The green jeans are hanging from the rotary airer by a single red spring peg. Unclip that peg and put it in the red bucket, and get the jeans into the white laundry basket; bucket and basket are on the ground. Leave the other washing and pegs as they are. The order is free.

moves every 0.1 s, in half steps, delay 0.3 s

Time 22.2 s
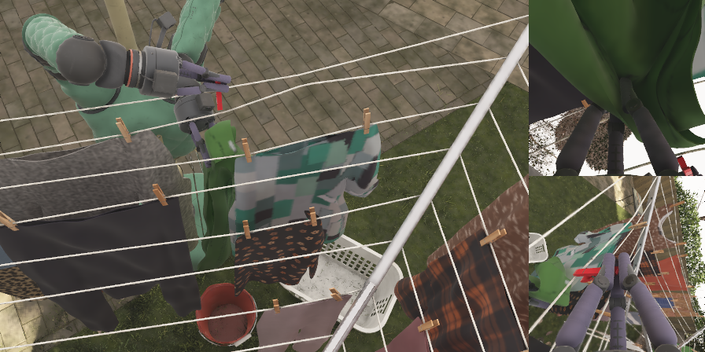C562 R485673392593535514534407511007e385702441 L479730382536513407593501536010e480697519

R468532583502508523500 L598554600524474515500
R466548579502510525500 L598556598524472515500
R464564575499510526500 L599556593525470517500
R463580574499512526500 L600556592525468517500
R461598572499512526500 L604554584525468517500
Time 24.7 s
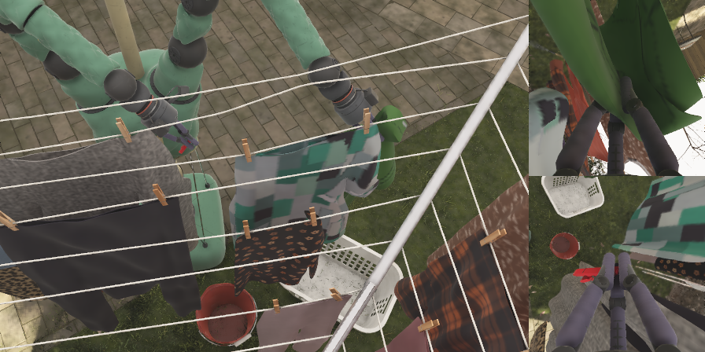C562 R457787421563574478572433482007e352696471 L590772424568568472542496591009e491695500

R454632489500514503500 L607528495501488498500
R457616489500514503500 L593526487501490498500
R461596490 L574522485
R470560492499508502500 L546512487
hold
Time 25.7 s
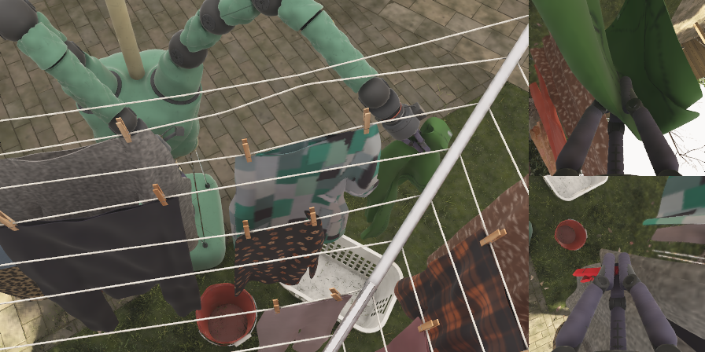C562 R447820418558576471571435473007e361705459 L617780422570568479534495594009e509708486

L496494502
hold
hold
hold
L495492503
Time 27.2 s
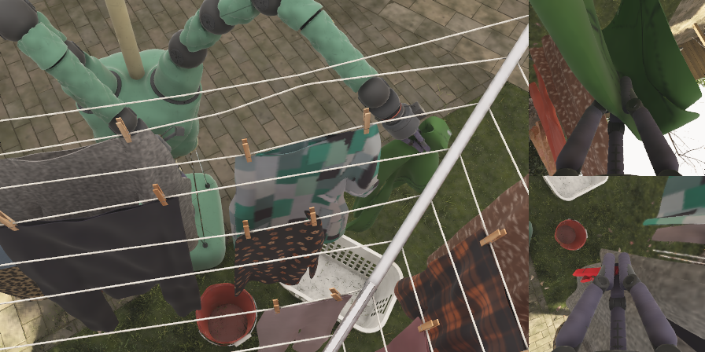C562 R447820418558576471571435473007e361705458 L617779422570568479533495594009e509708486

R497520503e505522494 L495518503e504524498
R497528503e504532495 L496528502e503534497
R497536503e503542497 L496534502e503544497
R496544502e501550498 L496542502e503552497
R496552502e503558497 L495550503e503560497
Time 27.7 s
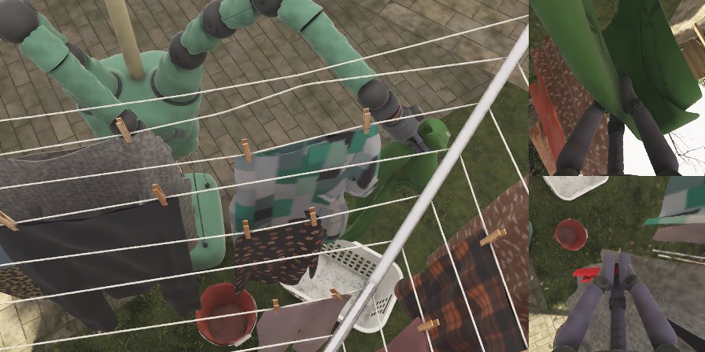C562 R447823418558576471571435473007e362708458 L617782422570568479533495594009e509710486

R496560502e503564497 L496558505e503566497
R497566503e507568495 L496564505e504568495
R497568503e509566492 L497564503e504566495
R497562503e508562491 L497558503e504560495
R496556502e505558494 L496552502e504560495
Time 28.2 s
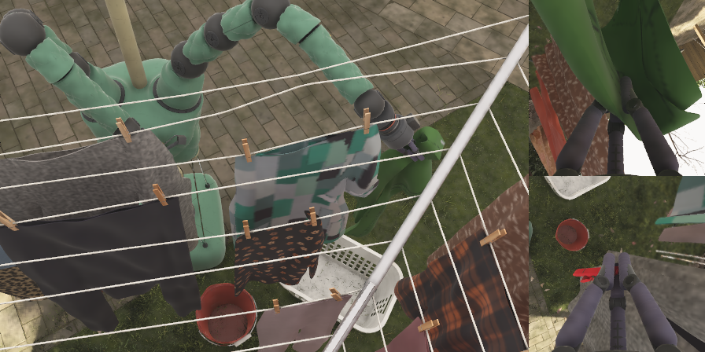C562 R447836418558576471571435473007e362719458 L617795422570568479533495594009e509722486

R496556502e504560495 L496552502e503560497
R496556502e503560497 L495554503e503562497
R496556502e503560497 L495554503e503562497
R497556500e503560497 L497554503e503562497
R499552502e503558497 L497550503e503560497
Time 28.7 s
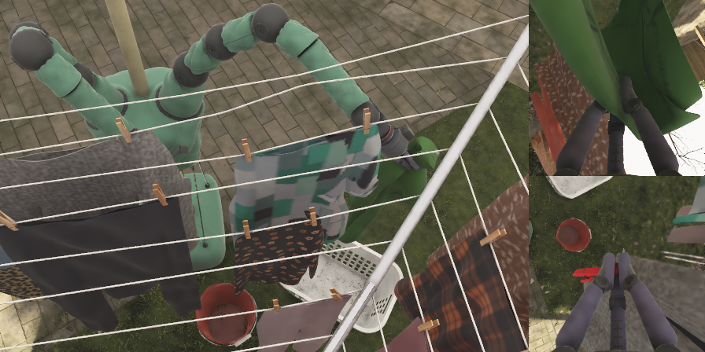C562 R447849418558576471571435473007e363731457 L617808422570568479533495594009e509733486

R497554503e503560497 L497552503e503562497
R497556503e503560497 L496554502e503562497
R496558502e503562497 L496556502e503564497
R496558502e503564497 L496556502e503566497
R496556502e501562498 L495554503e501564498
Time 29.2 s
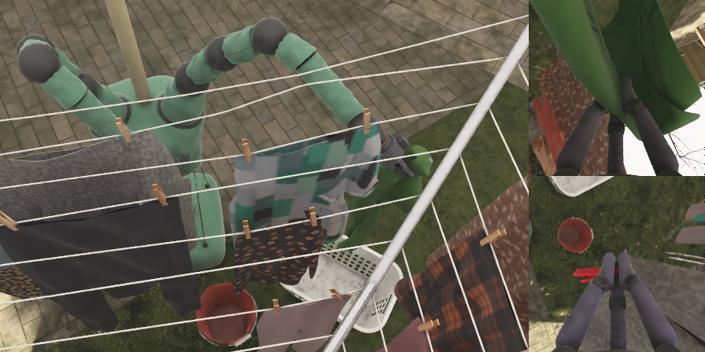C562 R447860418558576471571435473007e363743457 L617819422570568479533495594009e509745486

R497558503e501562498 L496554505e501564498
R497558503e503564497 L496556505e503564497
R499560502e503564497 L497558503e504566495
R497560500e503564497 L496558502e504566495
R497560500e503564497 L496558502e503566497
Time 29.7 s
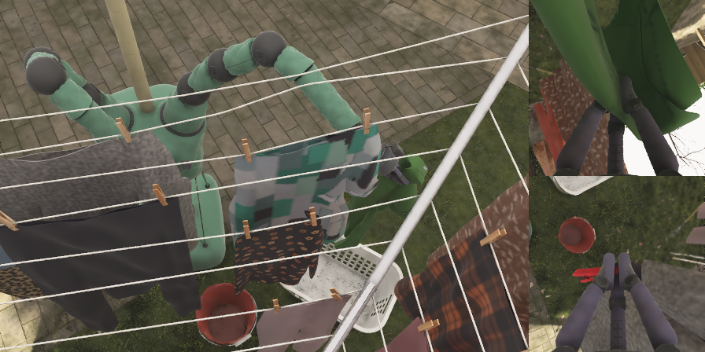C562 R447873418558576471571435473007e363756457 L617832422570568479533495594009e509758486

R496558502e503562497 L496556502e503564497
R497554503e501560498 L496552502e503564497
R497558503e503562497 L497554503e503564497
R499558502e503562497 L497554503e503564497
R499558502e501562498 L497554503e503564497
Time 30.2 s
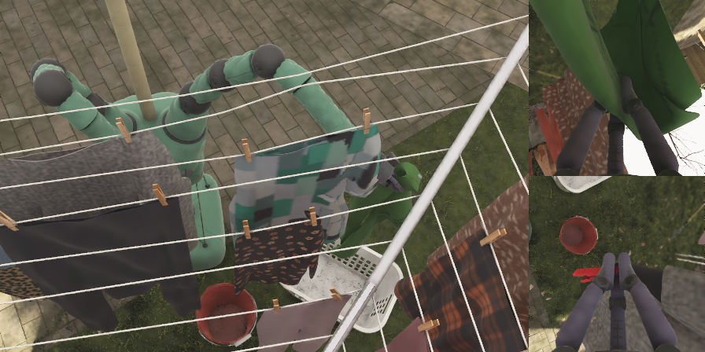C562 R447886418558576471571435473007e363768457 L616845422570568479533495594009e509770486

R497556500e501562498 L496554502e503564497
R496556502e501562498 L496556502e503564497
R496556502e501562498 L496556502e503564497
R497558503e503562497 L496556502e503566497
R499558502e503564497 L497556503e503566497
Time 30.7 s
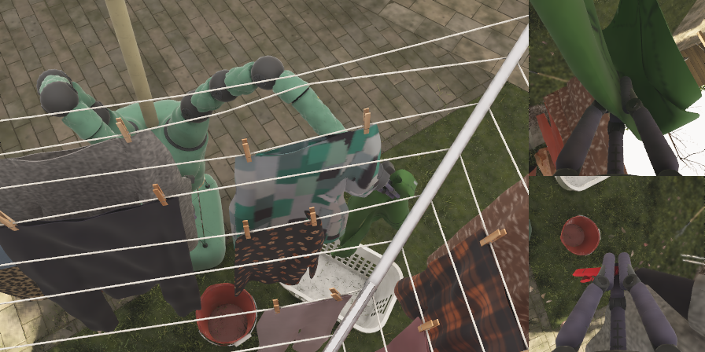C562 R447897418558576471571435473007e363781457 L616856422570568479533495594009e509783486

R499560502e503564497 L497556503e503564497
R497560500e503564497 L497556503e503564497
R496556502e501562498 L496554502e503562497
R496550502e500558500 L496550502e501562498
R497544503e496554505 L496540502e498560499
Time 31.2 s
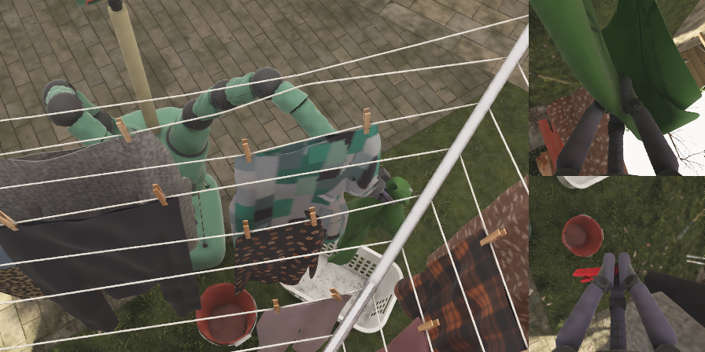C562 R447911418558576471571435473007e363793457 L616870422570568479533495594009e509795486

R499536502e497546503 L497532503e500550497
R499528502e499536502 L497524503e501538498
R499518502e501524498 L499514502e503522497
Le503514497
L497502500
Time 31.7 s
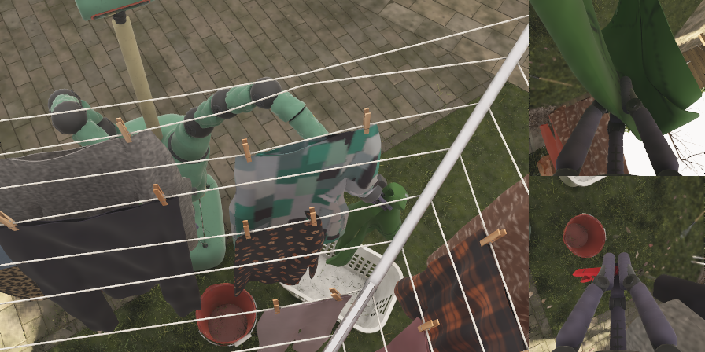C562 R447919418558576471571435473007e362803458 L617878423570568479533495594009e509806486

hold
hold
hold
hold
hold
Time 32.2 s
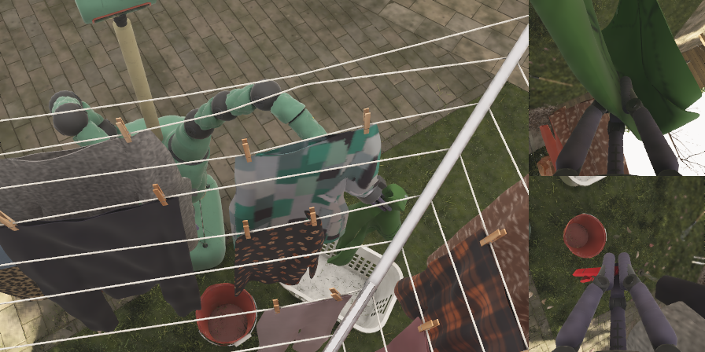C562 R447920418558576471571435473007e362805458 L616879422570568479533495594009e509807486

R496502502 L497500503
R496514502e503516497 L497510503e501520498
R497530500e503534497 L497528503e501536498
R499548502e504550495 L497546503e503552497
R499560502e507560492 L496560502e504560495
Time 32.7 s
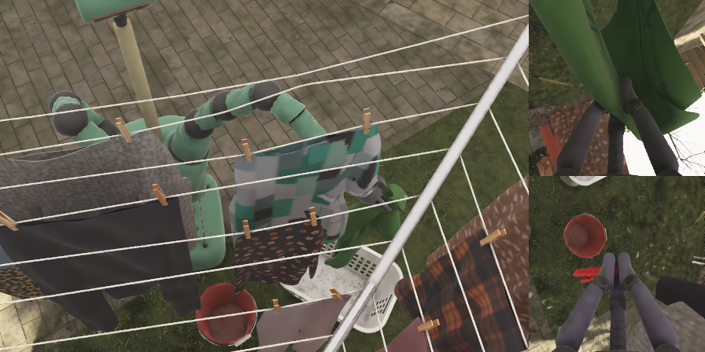C562 R447921418558576471571435473007e362805458 L617880422570568479533495594009e509807486

R499562502e507562492 L496560502e504562495
R497562500e505562494 L496560502e503562497
R497556500e503560497 L497552503e503560497
R496552502e501556498 L497548503e501558498
R499550502e501556498 L497546503e501556498
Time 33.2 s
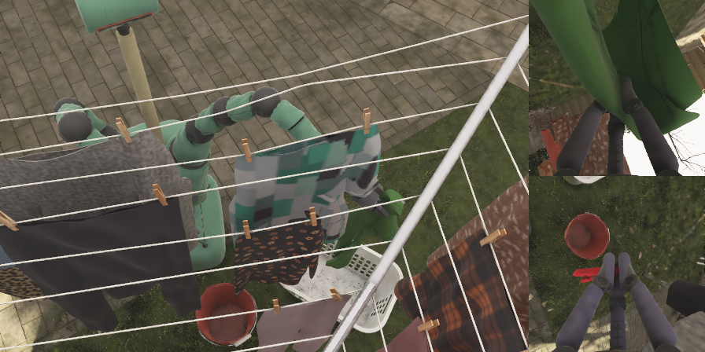C562 R447933418558576471571435473007e363816457 L616892422570568479533495594009e509819486

R499554502e503558497 L497552503e503560497
R499554502e503558497 L497552500e503560497
R499550502e499556502 L497548500e501560498
R499536502e495548506 L497534500e498552499
hold
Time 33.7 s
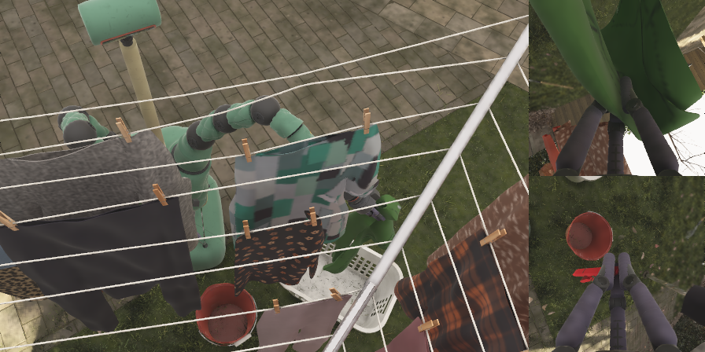C562 R447945418558576471571435473007e363828457 L617904422570568479533495594009e509830486

R497506500
L497496503
hold
R497500503
hold
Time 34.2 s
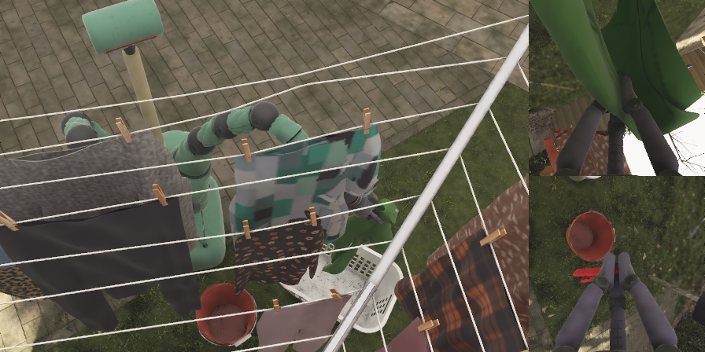C562 R447949418558576471571435473007e362834458 L616908422570568479533495594009e509836486

hold
hold
hold
hold
hold
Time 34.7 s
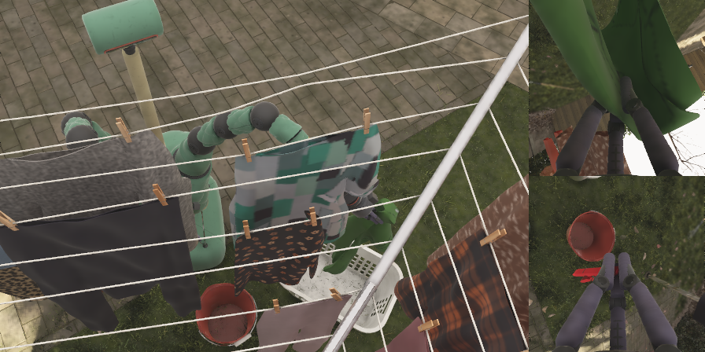C562 R447949418558576471571435473007e362834458 L616908422570568479533495594009e509836486

hold
hold
hold
hold
hold
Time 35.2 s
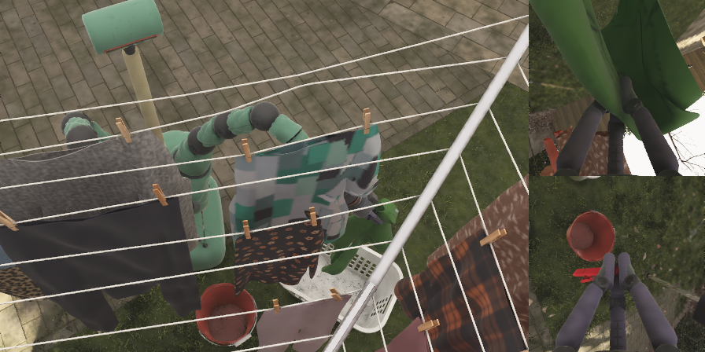C562 R447949418558576471571435473007e362834458 L616908422570568479533495594009e509836486

hold
hold
hold
hold
hold
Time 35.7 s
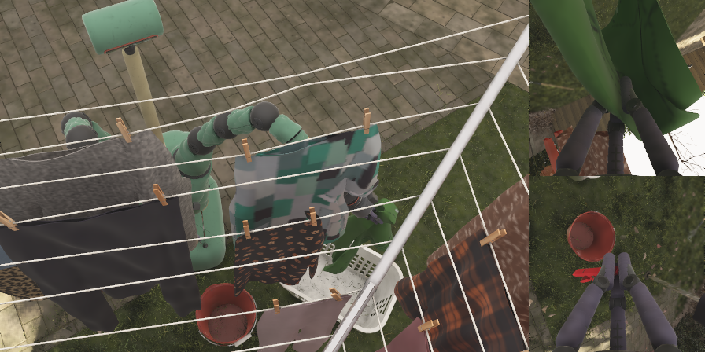C562 R447949418558576471571435473007e362834458 L616908422570568479533495594009e509836486

hold
hold
hold
hold
hold
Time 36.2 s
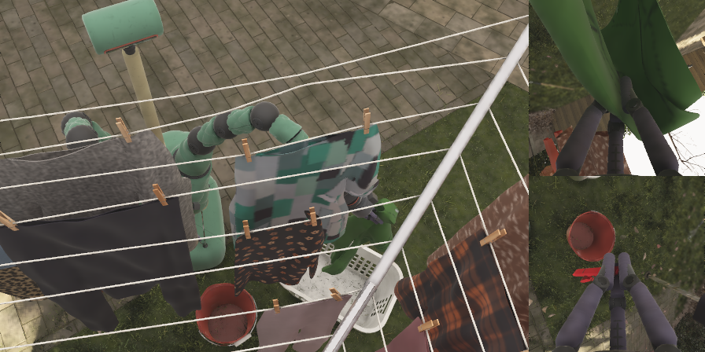C562 R447949418558576471571435473007e362834458 L616908422570568479533495594009e509836486

hold
hold
hold
R504516495500502500500 L498518499500502503500
R509536489502502501500 L500548497502506504500
R516564482502504501500 L501588493501510508500
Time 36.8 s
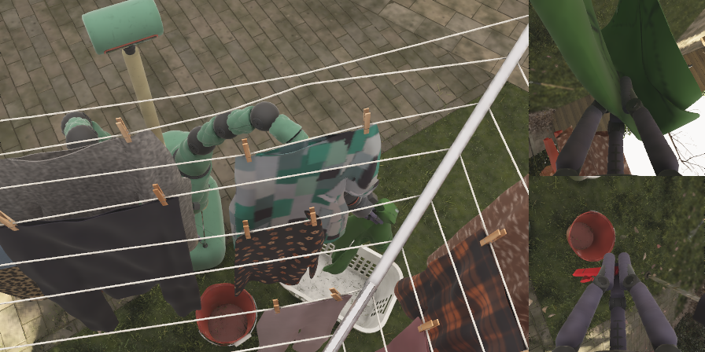C562 R447949418558576471571435473007e362834458 L616908422570568479533495594009e509836486

R522580474502504501500 L502614491501514508500
R523594473502506501500 L501628490499516510500
R525598471502506501500 L499636492501516511500
R523600473502506501500 L497638492499516510500
R522602471502506501500 L497638495499514510500
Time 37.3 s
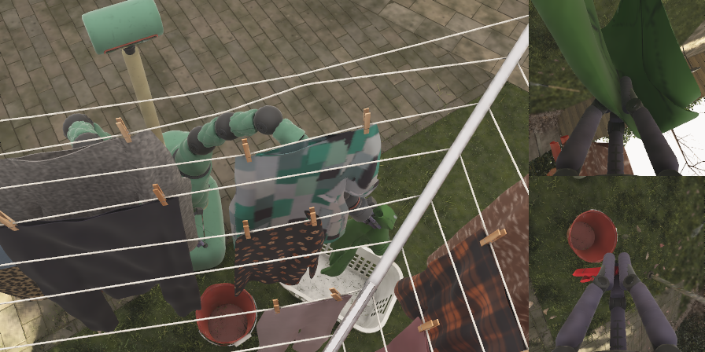C562 R450960414557577471572436471007e371841449 L617923421566571476539496592009e515843483

R522602474500506500500 L494638498498514509500
R521602473500508500500 L493638499498514509500
R521602476500508500500 L492640501498514506500
R521600476500508500500 L490638502498512506500
R520602477 L488638505497512503500
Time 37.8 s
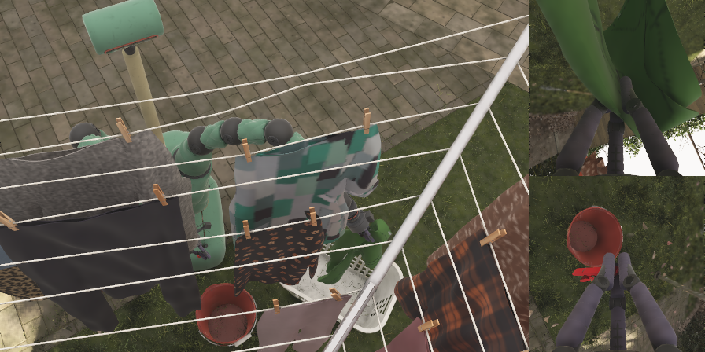C562 R455981409555578470571438467007e383858437 L617952419557576469549499587009e524857480

R520602477500506497500 L486636507497510503500
R520604477500508497500 L484636510499510502500
R518604476498508499500 L479636509499508502500
R517602477498508499500 L478636510499508502500
R517602477498506499500 L475636510497508500500
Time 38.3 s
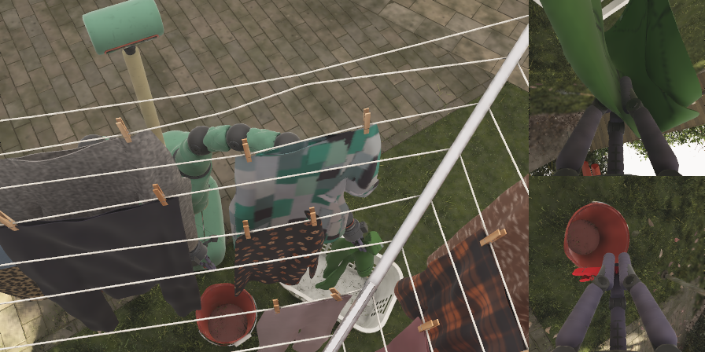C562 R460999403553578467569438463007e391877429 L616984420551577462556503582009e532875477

R514602478498508499500 L472636511
R515604476498508499500 L468636512498504499500
R514604475498508499500 L467636514498504499500
R512604474500508500500 L464634514e484626500
R509602474500506500500 L463634516
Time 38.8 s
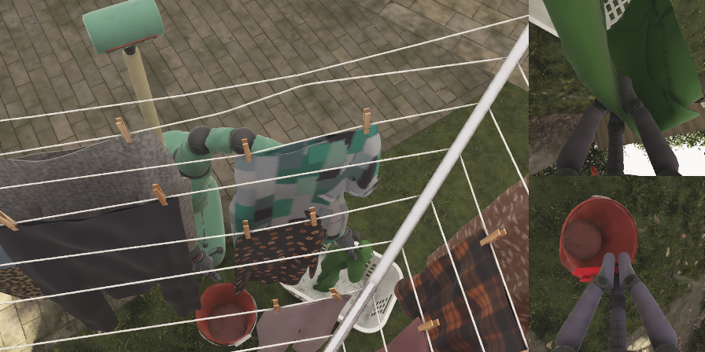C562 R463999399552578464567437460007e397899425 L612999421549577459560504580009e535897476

R509602471500508500500 L463632516501502498500
R508600470500508500500 L461632514501502496500
R505602467500508500500 L461632514501500496500
R502600464500508500500 L459632514502498494500
R500600460500506500500 L459632517502498494500
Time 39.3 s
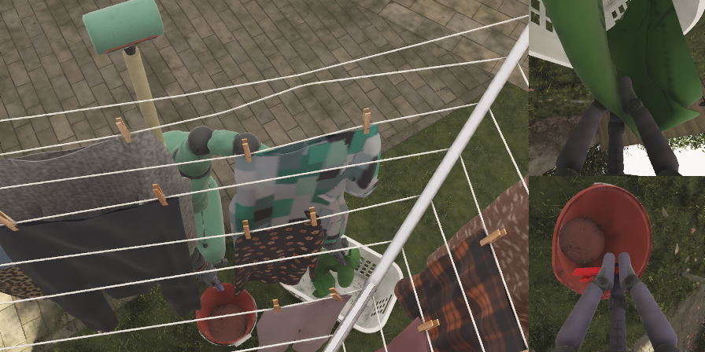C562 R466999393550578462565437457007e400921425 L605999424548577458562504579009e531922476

R497598461502506501500 L456630517502498494500
R494596461502508501500 L453628521502496494500
R492586464502508501500 L452618519504496493500
R491576468502508501500 L450606518504496493500e425626504
R491558474 L457582516502496494500e438598505
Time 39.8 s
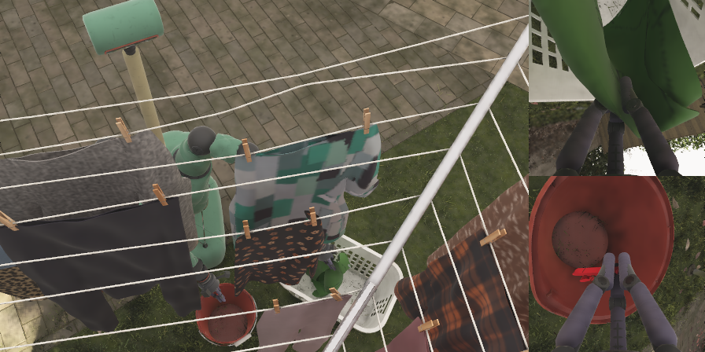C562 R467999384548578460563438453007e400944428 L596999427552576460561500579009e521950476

R492544482 L465556513e458568503
R494524489500502500500 L479530509503498497500e476538500
R495510496 Le484520500
hold
L497496500500500500500
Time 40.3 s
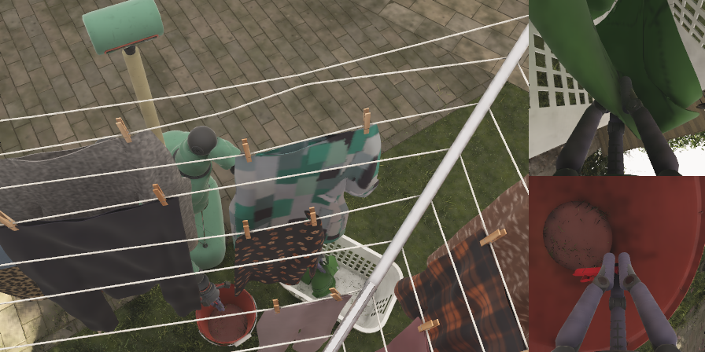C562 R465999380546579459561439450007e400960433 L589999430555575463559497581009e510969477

hold
hold
hold
hold
R500496500
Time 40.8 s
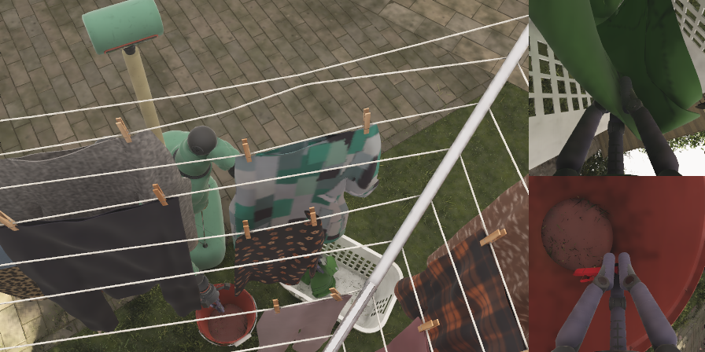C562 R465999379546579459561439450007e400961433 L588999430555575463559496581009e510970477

R501496498 L501494498
R504496498
L501494498
L500494500
hold
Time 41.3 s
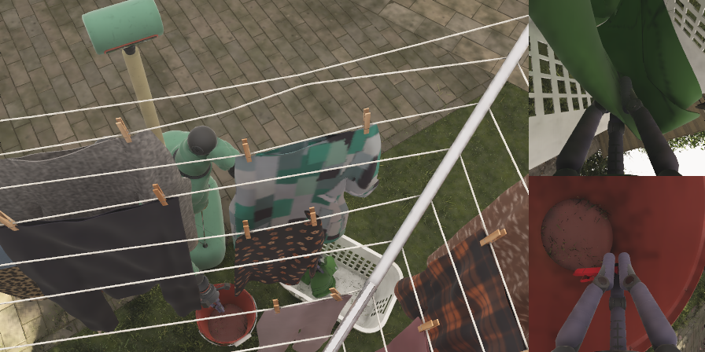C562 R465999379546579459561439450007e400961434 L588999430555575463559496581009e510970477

hold
hold
hold
R497496500500500500533 L499494502500500500540
L499494502500500500540
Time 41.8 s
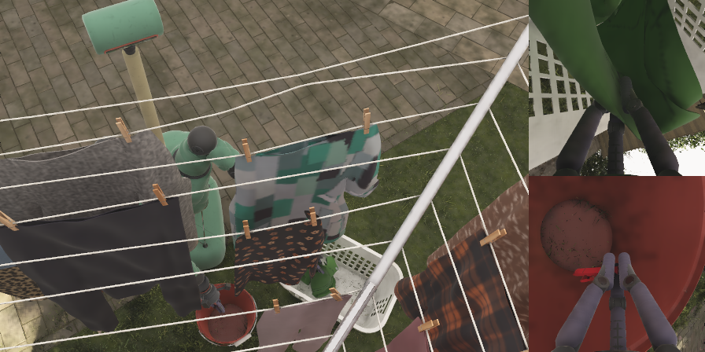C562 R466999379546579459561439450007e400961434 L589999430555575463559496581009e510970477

L497494500500500500540
L497494500500500500540
L497494500500500500540
L499494502500500500540
L499494502500500500540
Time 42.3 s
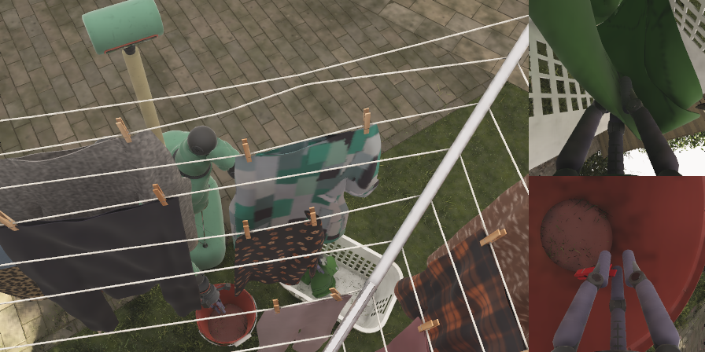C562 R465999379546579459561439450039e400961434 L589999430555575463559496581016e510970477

L499494502500500497532
hold
hold
L497494500500500500500
hold
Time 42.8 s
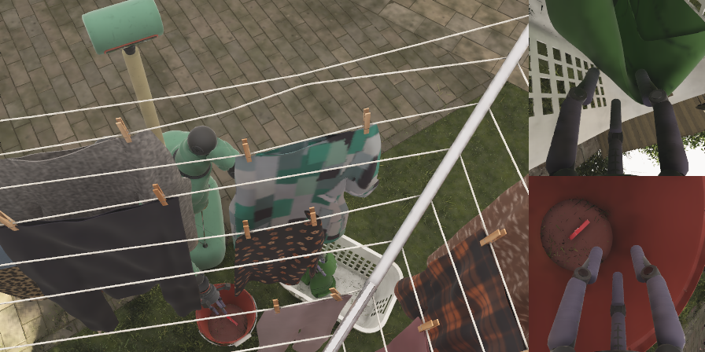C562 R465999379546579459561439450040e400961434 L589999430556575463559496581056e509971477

hold
hold
R497486503 L497486503
R495470506 L495468506499502502500e540448500
R491452508498500499500 L492452509499502504500e555418500
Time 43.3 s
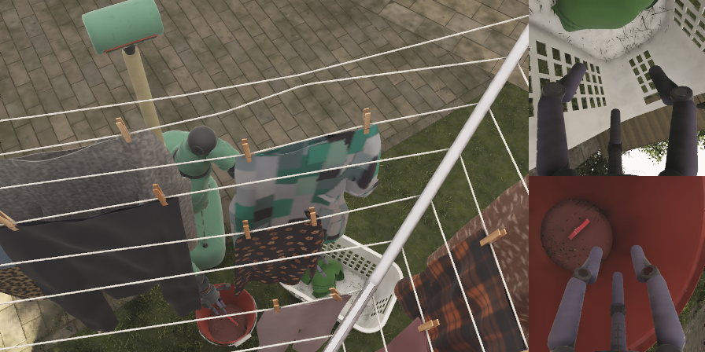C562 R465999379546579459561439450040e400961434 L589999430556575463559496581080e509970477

R484436513 L487432512499502504500e572388499
R479420519498500496500e489404446 L477418517499502504500e577378500
R475406523e487390441 L470406522e572366502
R471394528e486378443 L462392528500502503500
R464382532498500499500e481372457 L455382530
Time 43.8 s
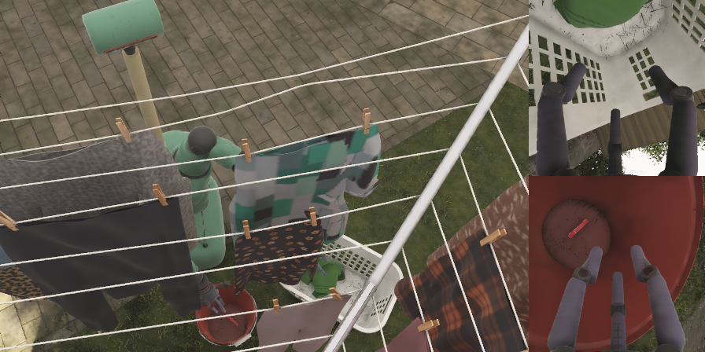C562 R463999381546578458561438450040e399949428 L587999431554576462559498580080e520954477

R459374539498500499500 L450372534
R455370543 L447370534
R452370546 L443368535500498500500
R451370545502500501500 L444368534
R455384543 L448382529501498498500
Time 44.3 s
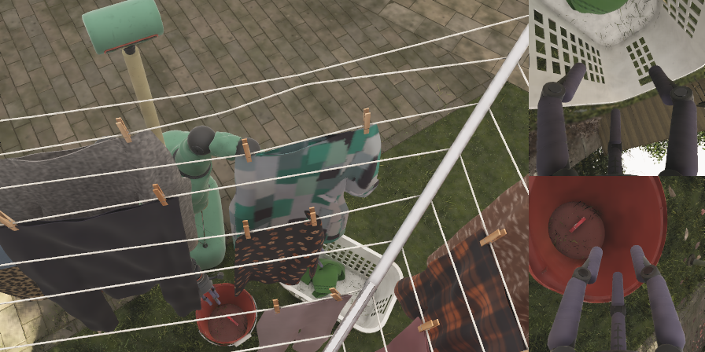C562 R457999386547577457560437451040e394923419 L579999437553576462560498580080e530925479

R463404537 L458402524
R475436526502500501500 L470434516
hold
L492484503498500499500
R497494500
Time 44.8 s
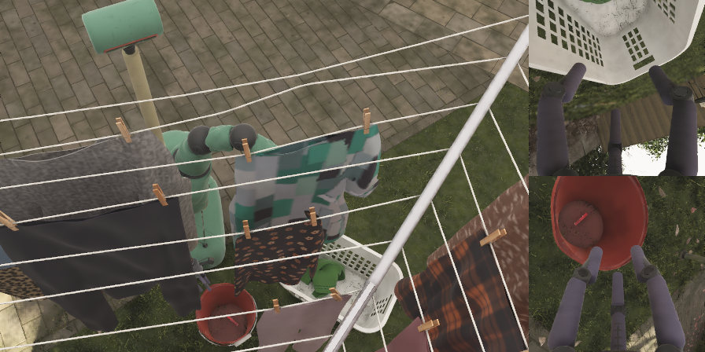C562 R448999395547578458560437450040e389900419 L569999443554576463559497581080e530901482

hold
hold
R499496502 L500496500
hold
L500498500
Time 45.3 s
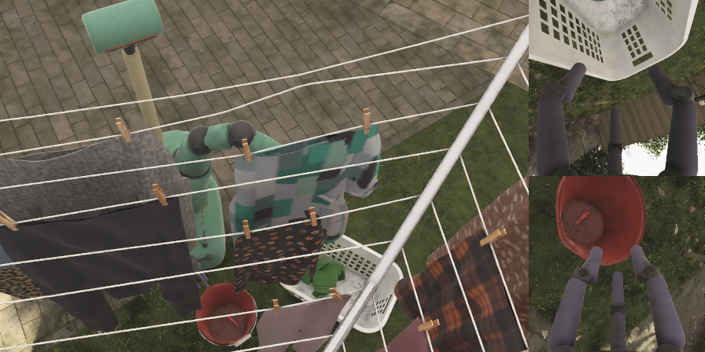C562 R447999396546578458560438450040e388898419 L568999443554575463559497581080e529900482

L500498500
hold
L500498500
hold
hold
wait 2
